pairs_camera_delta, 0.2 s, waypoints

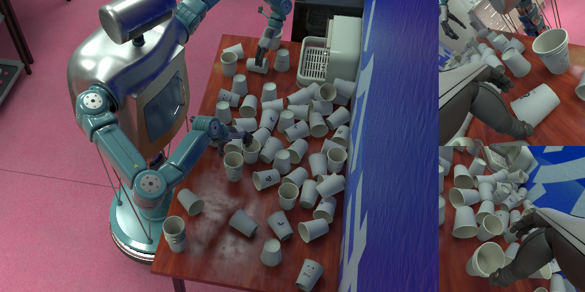R 48 8 1842, 3 62 79, 86 -41 29, 83, tips 15 -3 124, 22 95 125, 4 95 125. L 181 -375 2249, -5 60 80, 41 -72 57, 76, tips 15 -2 125, 21 -92 126, 4 -93 126. Base. Camera 1614, -3 -62 -78

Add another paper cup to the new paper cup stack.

R: position x=+0 y=+0 z=+0 grip=-1 thumb thumb_x=+0 thumb_y=+1 thumb_z=+0 index index_x=+0 index_y=+0 index_z=+0 middle middle_x=+0 middle_y=+0 middle_z=+0 | L: position x=+1 y=+16 z=+20 rotation rx=+0.0 ry=+0.0 rz=-0.1 grip=-5 thumb thumb_x=+0 thumb_y=-2 thumb_z=+0 index index_x=+0 index_y=+1 index_z=+0 middle middle_x=+0 middle_y=+2 middle_z=+0 | base forward=+0 left=+0 turn_left=+0.0
